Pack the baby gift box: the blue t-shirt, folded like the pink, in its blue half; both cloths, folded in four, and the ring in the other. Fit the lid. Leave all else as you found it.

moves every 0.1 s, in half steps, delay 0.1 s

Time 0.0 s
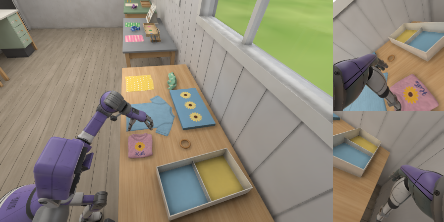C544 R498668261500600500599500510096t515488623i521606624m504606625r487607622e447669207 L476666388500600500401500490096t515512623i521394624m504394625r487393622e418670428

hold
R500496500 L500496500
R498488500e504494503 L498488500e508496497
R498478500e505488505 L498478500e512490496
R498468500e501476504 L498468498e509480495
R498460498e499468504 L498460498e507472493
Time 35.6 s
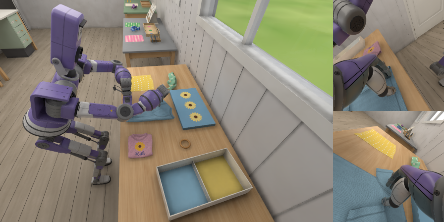C544 R498702482500600500489500599034t515522624i521572625m504571625r487571622e451657408 L443703451500600500480500598035t515478624i521429625m504428625r487428622e408660542

R489466511 L500472532
R494458503 L501464536e483468524
R497446492 L503452542
R496442486 L503448542
R496446488 L503450540
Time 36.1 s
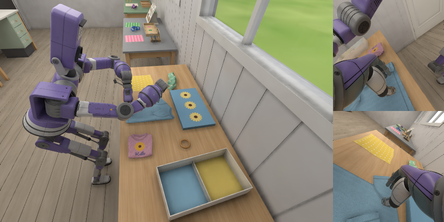C544 R496691483500600500489500599034t515522624i521572625m504571625r487571622e452654407 L443693461500600500480500598035t515478624i521429625m504428625r487428622e404653548

R499466492 L501470524
L501490510
R500500500
hold
hold
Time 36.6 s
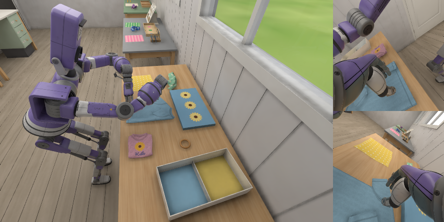C544 R495684482500600500489500599034t515522624i521572625m504571625r487571622e453651405 L444687467500600500480500598035t515478624i521429625m504428625r487428622e401649551

hold
R499498492t500501500m500499500r500498500 L499500508t500501500i500499500m500499500r500499500
R500498482t500507499i500497500m500498499 L498498518
R498498468t500502500i500499500m500498500 L496498533
R495498458t500504500i500498500m500498500 L498498543
R489496449500498500500t500498500m500500501 L497496555
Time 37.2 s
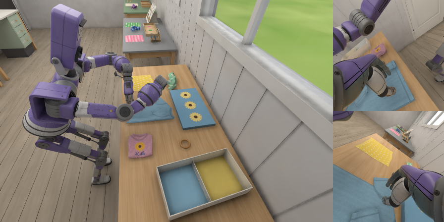C544 R495684478500600500489500599028t515526624i521570625m504570625r487570622e454653401 L443686470500600500480500598036t515479624i521428625m504428625r487427622e398649553

R482494442t500498500 L498496565
R466498444500498500500 L500496575
R451500450500496502500m500500499 L502498578
R439502462 L510498577
R432502473e487518447 L520500574
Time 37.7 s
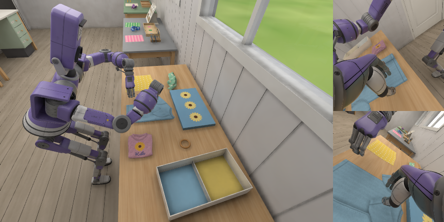C544 R488683464501600500487500599030t515524624i521569625m504569626r487570622e452658385 L443685488500600500480500598036t515479624i521428625m504427625r487427622e386646559

R429504479498498500500 L538502562500498500500e500490502
R427504481500496502500 L556504545500496500500
R427504485500496502500 L571506533502496500500
R428504489 L574508527502496500500
R427508499498498502500 L577508520502496500500
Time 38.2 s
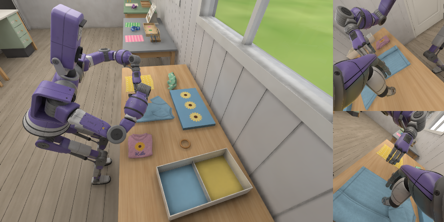C544 R469683458501600500485500599030t515524624i521569625m504569625r487570622e448664373 L455686503500600499479500598036t515479624i521428625m504427625r487427622e387645559

R429512513500496502500 L577508516502496500500
R435516529 L578510510
R438520538 L577512504500496498500
R443522544500498500500 L576514496e559500460
R448526547500496500500 L577516490502496498500
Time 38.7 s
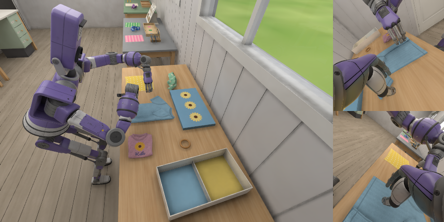C544 R449688464500600500483500599030t515524624i521569625m504569625r487570622e445670375 L478689506500600499475501597036t515479624i521428625m504427625r487427622e407648548

R455530544 L571520487502496498500
R461534541500498502500 L563528486502496500500
R472536532500498500500 L545534492
R481538523 L528538494
R490530513 L514534498
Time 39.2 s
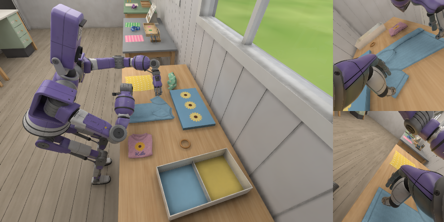C544 R439695474500600500481500598030t515524624i521569625m504569625r487570622e443674383 L492695503499600500473500596036t515479624i521428625m504427625r487427622e417649538

R493520509 L508524497
R497510504 L502514500
hold
hold
hold
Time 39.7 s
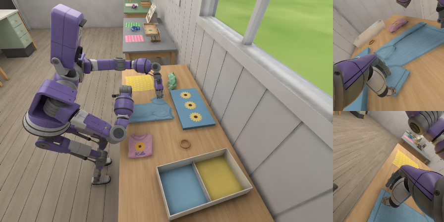C544 R438700476500600500481500598030t515524624i521569625m504569625r487570622e442677384 L494700503500600500473500596036t515479624i521428625m504427625r487427622e419651535

hold
R500504500 L500502500
R500506500 L500506500
R500510500 L502510500
R500512498 L502512500
R500514498 L502512500
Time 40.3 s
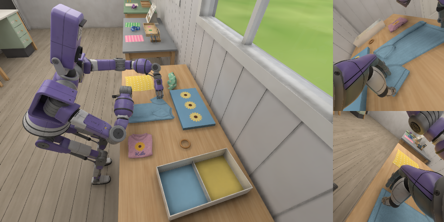C544 R438702476500600500481500598030t515524624i521569625m504569625r487570622e441677384 L495702503500600500473500596036t515479624i521428625m504427625r487427622e419652535

R500514500 L500512500
R500514500 L500512498
R500512500 L500512500
R500510500 L500512500
R500508500 L500508500
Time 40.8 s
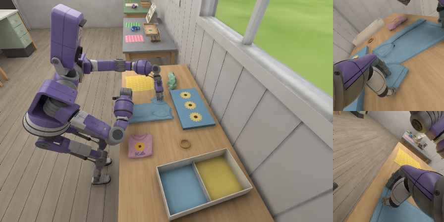C544 R438705476500600500481500598030t515524624i521569625m504569625r487570622e440679383 L495705503500600500473500596036t515479624i521428625m504427625r487427622e419653534

L500504500
hold
R500504500t500503500i500499500r500496500 Lt500499500
Rt501507499i500497500m500499500r500495500 Lm500500501
Rt501512498i500494499m500497500 Lt500497500i500502500m500502501r500503500
R500506498t502521494i500489497m500494498 L500504498t500495500i500504500m500504500r500505500
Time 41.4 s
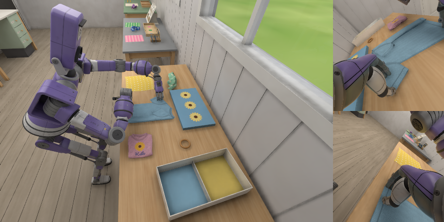C544 R438705476500600500481500598025t515528624i521567625m504569625r487566622e440679383 L495705503500600500473500596036t515479624i521428625m504428625r487427622e419653534

Rt503526490i500485495m500491497r500498500 L501504496t500495500i500504500m500505500r500505500
R501504496t502521491i499487496m500492498r500497500 L501504496t500495500i500504500m500505500r500505500
R501502494t501513494m500494499r500496500 L501504496t500495500i500504500m500505500r500505500
R501500494t502512495i499489497m500496500r500497500 L501504494t500495500i500504500m500505500r500505500
R501502494t502513494i500488496m500496499r500497500 L501504494t500495500i500505500m500505500r500505500
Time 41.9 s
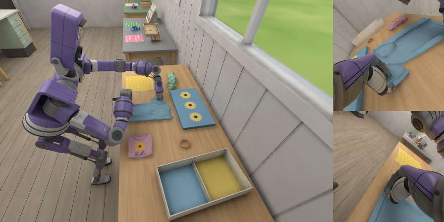C544 R438706475500600500481500598000t516545619i520559623m504559623r487561622e440679382 L495705502500600500473500596023t515473625i521434625m504435625r487435622e419653533

R503502494t502514494i500487496m500495499r500497500 L501504494t500495500i500504500m500505500r500505500
R501502494t502515493i500486495r500497500 L501504494t500495500i500505500m500505500r500505500
R501502494m501495499 L501504494t500494500i500505500m500505500r500505500
Rt502516493i499485495r500498500 Lt500494500i500505500m500505500r500505500
Rr500498500 L501506494t500494500i500505500m500505500r500505500
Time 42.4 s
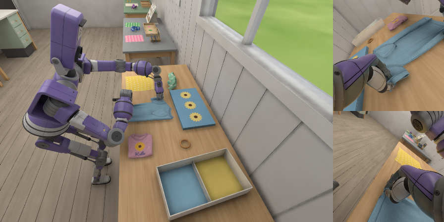C544 R438706474500600500481500598000t516546619i521558624m504557623r487557622e439679380 L495705500500600500473500596009t515466625i521441625m504443625r487443622e420654533

R502504498t503517492i499485494m500494498r500498500 L501506494t500494500i500505500m500505500r500506500
R502504498t503518492i499484494r500498500 Lt500493499i500505500m500506500r500506500
Lt500492499i500505500m500506500r500506500
Rt503518491m500494497r500498500 Lt500495499i500506499m500506499
Rt503519491i500482493m500493497 L500506500t500496499m500503499
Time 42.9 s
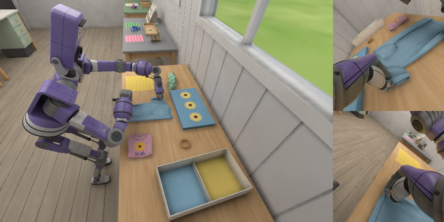C544 R438706473500600500481500598000t515546621i520559625m504556624r487554622e439679380 L495705499500600500473500596000t515462626i521447626m504449627r487452622e420654533

Lt501483494i499509496m501506497
Lt503471488i498515493m501509495
Rt503519490m501492497r500499500 Lt504463483i498520491m501511494
Lt505464483
hold
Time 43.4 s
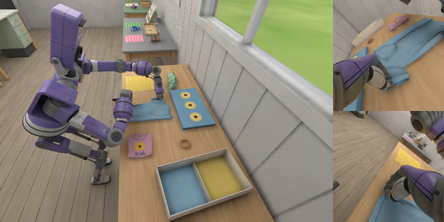C544 R438706473500600500481500598000t515546621i522557625m504556624r487553622e439679380 L495705499500600500473500596000t514461625i519447626m503450626r487453622e420654533

Ri497483493
Lt504465483i498522490
Rt504520490r500499500
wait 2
Ri501482493m501492497
hold
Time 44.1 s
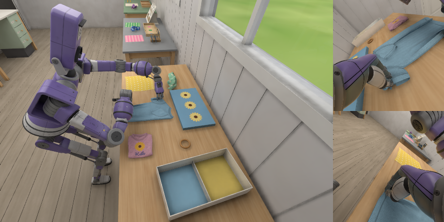C544 R438706473500600500481500598000t514546621i519557625m504556625r487552622e439679380 L495705499500600500473500596000t515460625i521447626m503451626r487453622e420654533

Rm501491496r500499499
Rt504521489m500491496
hold
Rr500499500
R500500498500500500500 L501496496
R502492498502500502500t504522489 L501480490504500501500e503484504
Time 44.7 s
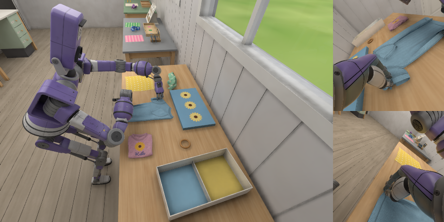C544 R438706473500600500481500598000t515546621i523555625m504555625r487551621e440679380 L495705499500600500473500596000t515460625i521447626m503451626r487453622e420654533

R501488496504500501500 L502470486506500501500e506478503
R501488494504500501500 L504466483506500501500e508478499
R501490494504500501500i496483493m501491496 L504470481504500501500
R501488496506500501500 L505470479504502501500
R501490494i498482492r500499500 L505474477506502501500
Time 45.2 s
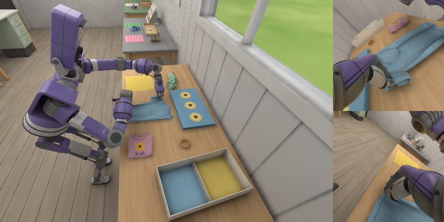C544 R438703472499600504481496598000t514546621i520556626m504555625r487551622e439679378 L496698495499600505473495596000t515460625i521447627m503451626r487453622e422649533

R503492492504500499500t505522489 L507474475506500501500
R501492492504500501500m501490496 L507478473506500501500
R501492492504500501500 L507478473506502501500
R501492492504500501500t503523488i494485493 L504480471506502501500
R503494492504500501500i494485493r500499500 L506482469
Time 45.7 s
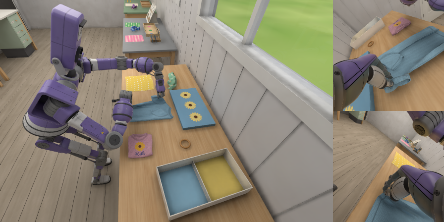C544 R439700470498600508481492598000t515546622i526553625m504555626r487550622e439679375 L498691489498599511474489596000t515460625i521447627m503451626r487453622e425645529

R503496490504500501500 L508484467504500501500
R503496490504500499500i498483492 L508488467506500501500
R501496490504500499500 L506492467506502501500
R501498490504500501500 L506492467506502501500
R503498490504500501500i493488495 L508496467506500501500
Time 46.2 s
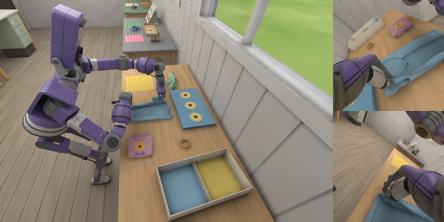C544 R439699468498599512481488597000t514547622i527550624m504556626r487549622e437679371 L499688480497599516475484596000t515460625i521447626m503451626r487453622e429642523

R503498490504500501500 L507498465506500501500
R503500490504500501500 L507500465506500501500
R503502492504500501500i495487494m501489495 L508502467506502499500m502510495e514488472
R503502492504500501500i495486493 L508506467506502501500
R501502490504500501500 L506508467
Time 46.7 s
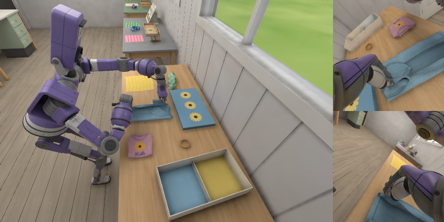C544 R440699465497599516481484597000t513547621i523552625m504556626r487549622e436679367 L501688471496598521476478595000t515460625i521447627m502452625r487453622e433640515

R501504490504500499500i499484492 L506512469504500501500
R501504492504500499500 L506514471506500501500
R503504492504500501500 L506514471506500501500
R503506492504500501500 L505516473506502499500
R501506492504500501500 L505520475506502499500
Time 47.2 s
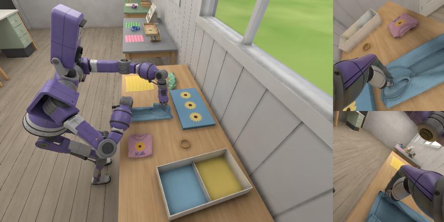C544 R440700463496598519481480596000t511547621i518553625m504557626r487549622e433680363 L503691463495596526477473594000t515460625i521447626m502452626r487453622e436640506

R501506494506500501500 L505522477506502501500
R501508494 L505522477506500501500
R501508494504500499500 L503522479506500501500
R501506494504500501500 L502522484506500501500
R501508496504500501500 L502524486506502501500
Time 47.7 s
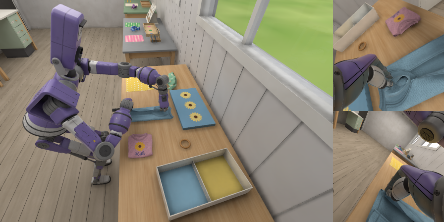C544 R441702462496597524481476595000t511547621i518553625m504557626r487549622e431680360 L504697458494595532478468592000t515460625i521447626m502452625r487453622e438641497

R501506496 L503518490
R500502498502500500500 L501508496
hold
hold
hold
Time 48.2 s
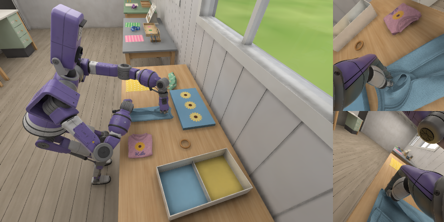C544 R441703461495597525482474595000t511547621i518553625m504557627r487549622e429681358 L504700456494594534479466592000t515460625i521447626m502452625r487453622e438642493

hold
hold
hold
hold
hold
hold
Rm501488494
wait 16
R501500504496500499500t508521490i502485493m501489494 L500500500494498499500t504467485i498521491m503508495r500499500
R499500508490500497500t506508496i502493496m501496496r500507501 L502498500488498498500t502483493i500507497m502499498r500492500
R499498510488500498500t505489502i502508500m501505498r500514501 L500498502483498496500t500505498i500493499m500485501r499485501
R499498508488500498500t503480503i500514501m501510499r500516500 L500500500483498496500t499517500i499486499m500482500r499479500
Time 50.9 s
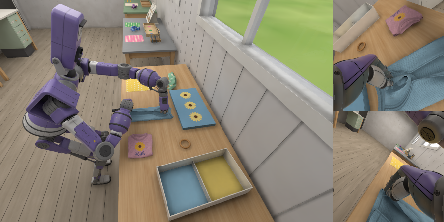C544 R440703462496598521481479596000t512547621i521553624m503558626r487553622e431681360 L504699456495596528477472593000t516459625i522445627m504449625r487449622e438643495

R500498502490500497500t504478503i500515501m501510500r500512500 L500500498483498496500t499520500i499484500m501484500r500484500
R500498498490500497500t501486502i500509501m500506501r500507499 L501498494486498498500t500514500i499489499m501491499
R499498496488500498500t500496500i500503500 L501498494486498498500t500504500i499497500
R499498494488500498500 L501500496485498496500m500499500
R501498494488500498500i500499500 L501500496483496496500t500499500
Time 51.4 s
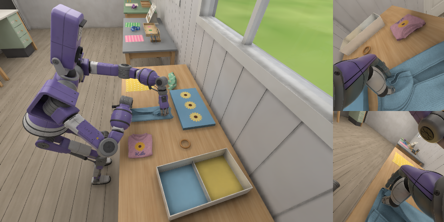C544 R440702461498599510481489598028t515525624i521568626m504568626r487568621e434679364 L504699454497599514475485596031t515477624i521430626m504430625r487430622e436646501

R501498496490500497500 L501500494483498496500
R501498496490500497500 L501500494485498496500e494508517
R501498494490500499500 L501500492488498498500
R502498488492500499500 L502500488492496499500
R504500481 L501500480
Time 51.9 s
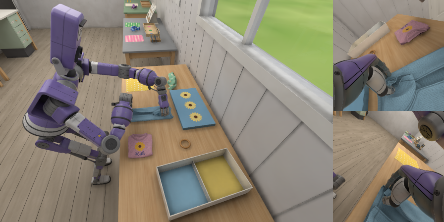C544 R441702460500600501481499598027t515526624i521567626m504568626r487568621e437676367 L505699452500600501472499596030t515476624i521431626m504430625r487430622e435649506

R503498479500500500500 L503500475498498500500
R503498479 L503500477500498500500
R505500479 L503502475500496500500
R505500479 L505500475
R503500479 L505500477500498500500
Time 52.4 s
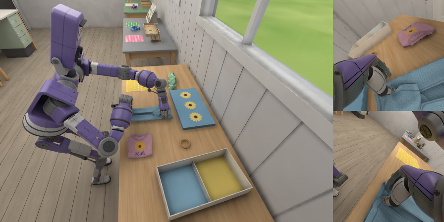C544 R442701454500600500481500598027t515526624i521567626m504568626r487568621e436675362 L505699446500600500470500595030t515476624i521431626m504430625r487430622e435650502

R505500479 L505500475500498498500
R505500479 L503502477500496500500
R505498477 L501498476500496500500
R510488470500502500500 L502484484500492500500
R516476466500504500500 L501472494500488500500
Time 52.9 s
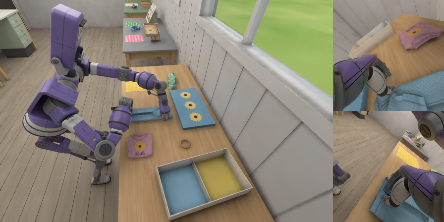C544 R443701448500600500481500598027t515526624i521567626m504568626r487568621e434674357 L506699440500600500467500594030t515476624i520431626m504430625r487430622e436649498

R519470463500504500500 L502466500500486500500
R521470461500506500500 L500464502500486500500
R526464454500510500500e495464460 L498462516500484500500e497478537
R533456445500516500500 L494458533500482500500
R537454443498518500500 L493456541500482500500
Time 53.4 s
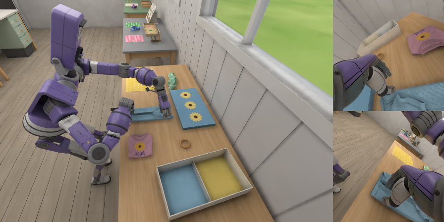C544 R449692437500600500488500599027t515526624i521567626m504568626r487568621e433667348 L506690442500600500454500589030t515476624i520431626m504430625r487430622e436646503

R535456445498518500500 L493458539500482500500
R522472465500512502500 L497474525
hold
hold
hold
